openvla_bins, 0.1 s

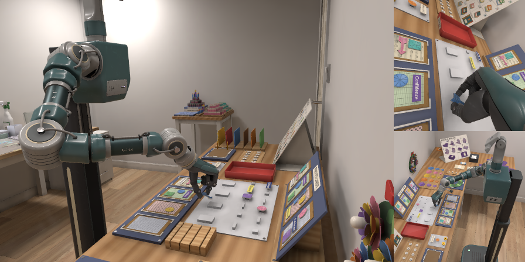R 23 200 896, 8 97 23, 81 -20 55, 6, tips 15 32 124, 16 61 125, 6 45 63, -10 42 56, -22 42 51. Base. Camera 420, -4 -98 -21

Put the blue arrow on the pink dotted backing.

116 128 128 128 113 126 0 128 128 128 128 128 128 128 128 128 128 128 128 128 128 128 128 128 128
